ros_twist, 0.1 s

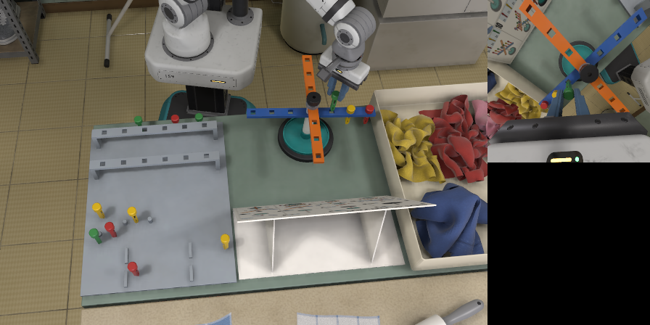R 351 453 213, 0 0 -100, -50 -86 0, 21. Camera 1157 313 1208, -50 -6 -87, -13 99 1

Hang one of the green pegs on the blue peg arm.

twist: {linear: {x: 0.007, y: 0.003, z: -0.059}, angular: {x: 0.00, y: 0.00, z: 0.00}}
gripper: {position: 0.000}
